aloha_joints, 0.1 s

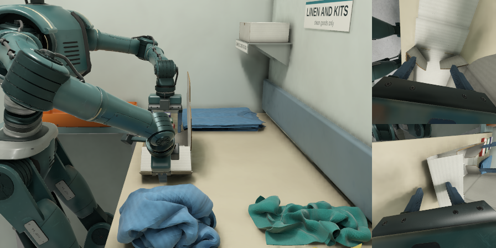R joints 79 66 -111 109 -61 37 -162, 383 -181 58, 2 67 -74, 1 74 67, 57. L joints 78 36 -95 113 77 -83 -15, 384 111 80, -1 0 -100, 100 -4 -1, 86. Torso joints 414. Base. Camera 410 -1098 455, 4 96 -28, 100 -4 0
[1.359, 0.634, -1.664, 1.965, 1.339, -1.440, -0.253, 0.79, 1.381, 1.150, -1.938, 1.910, -1.057, 0.651, -2.822, 0.52, 0.414, 0.000, 0.000, 0.000]

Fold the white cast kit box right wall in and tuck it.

[1.344, 0.631, -1.672, 1.958, 1.319, -1.419, -0.245, 0.78, 1.367, 1.125, -1.918, 1.925, -1.039, 0.621, -2.806, 0.54, 0.413, 0.000, 0.000, 0.000]
